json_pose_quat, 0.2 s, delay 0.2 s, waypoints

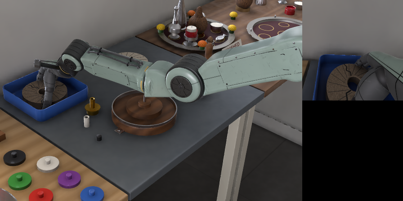R 490 -744 24, 31 -14 -94, -24 -97 6, 115, tips 22 -15 146, 28 136 144, 5 134 147, -16 128 145. Base. Camera 871 519 854, -44 -71 -55, -86 50 4
{"arm": {"position": [0.490, -0.744, 0.024], "rotation": [0.052, 0.979, -0.116, 0.162], "gripper": 0.115, "thumb": [0.022, -0.015, 0.146], "index": [0.028, 0.136, 0.144], "middle": [0.005, 0.134, 0.147], "ring": [-0.016, 0.128, 0.145]}, "base": [0.000, 0.000, 0.000]}

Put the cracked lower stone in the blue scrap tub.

{"arm": {"position": [0.490, -0.743, 0.024], "rotation": [0.046, 0.978, -0.117, 0.166], "thumb": [0.022, -0.016, 0.146], "index": [0.028, 0.136, 0.143], "middle": [0.005, 0.135, 0.147], "ring": [-0.016, 0.129, 0.145]}}
